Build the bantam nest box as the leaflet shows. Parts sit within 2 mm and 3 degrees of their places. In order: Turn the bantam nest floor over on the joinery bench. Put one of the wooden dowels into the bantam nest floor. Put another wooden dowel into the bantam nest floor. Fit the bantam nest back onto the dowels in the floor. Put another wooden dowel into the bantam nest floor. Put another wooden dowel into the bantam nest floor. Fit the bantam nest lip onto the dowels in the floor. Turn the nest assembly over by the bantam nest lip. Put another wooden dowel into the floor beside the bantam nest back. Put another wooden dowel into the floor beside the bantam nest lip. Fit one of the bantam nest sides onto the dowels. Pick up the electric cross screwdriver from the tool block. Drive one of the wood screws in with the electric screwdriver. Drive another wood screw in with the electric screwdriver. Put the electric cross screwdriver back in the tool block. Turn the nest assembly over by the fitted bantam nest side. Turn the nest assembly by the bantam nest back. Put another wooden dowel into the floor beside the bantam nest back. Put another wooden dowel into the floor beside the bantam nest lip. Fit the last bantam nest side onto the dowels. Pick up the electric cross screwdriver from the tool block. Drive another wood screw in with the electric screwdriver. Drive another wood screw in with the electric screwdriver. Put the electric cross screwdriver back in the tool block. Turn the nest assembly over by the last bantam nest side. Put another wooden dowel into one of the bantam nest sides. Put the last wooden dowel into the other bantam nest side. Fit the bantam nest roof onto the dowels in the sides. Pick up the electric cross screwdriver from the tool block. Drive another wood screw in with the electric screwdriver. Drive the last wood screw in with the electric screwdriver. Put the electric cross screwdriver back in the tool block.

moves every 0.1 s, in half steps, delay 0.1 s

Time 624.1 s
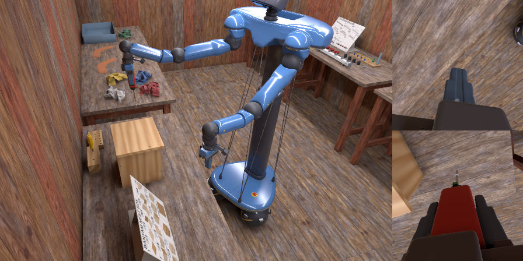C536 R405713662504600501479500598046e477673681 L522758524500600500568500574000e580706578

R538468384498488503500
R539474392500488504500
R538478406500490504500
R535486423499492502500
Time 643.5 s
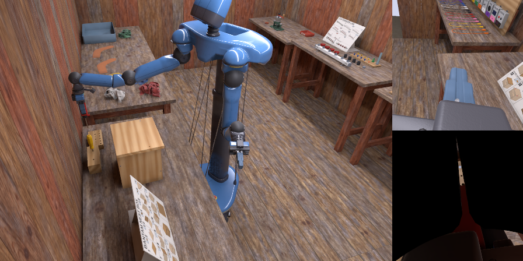C536 R323759649500600500465500594046e399712673 L559738501500527404400500500000e557774619

R502534501e500540500 L502538501e501540498
R502536501e500540500 L502538501e499540497
R500530500e498538499 L503534499e500540493
R500518500e498530499 L501522498e500534488
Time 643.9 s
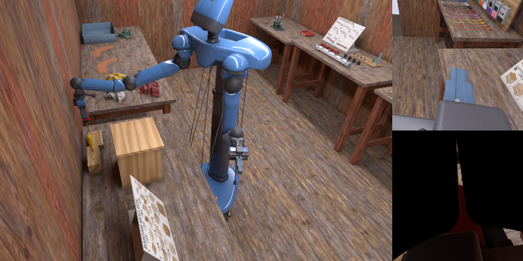C536 R323768649500600500465500594046e399721673 L559747501500527404400500500000e557783618

hold
R503498499 L502500501
hold
hold
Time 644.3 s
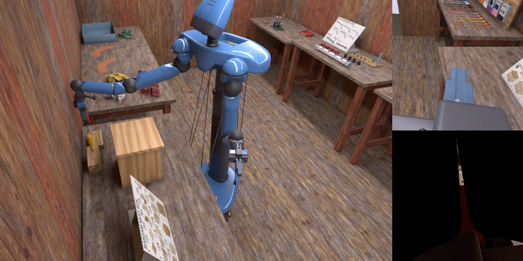C536 R323769649500600500465500594046e399722673 L559748500500527404400500500000e557785617

hold
R498506511
R496512517500502500500
R499512513
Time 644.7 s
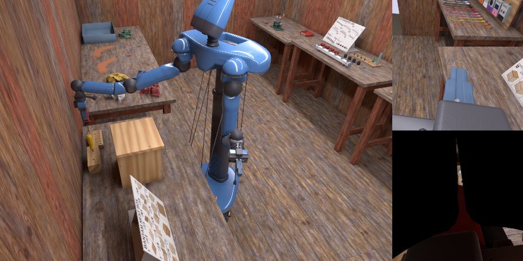C536 R323771650500600500465500594046e399723674 L559749501500527404400500500000e557785617

R500510504
R500510500
R500510500
R500510500
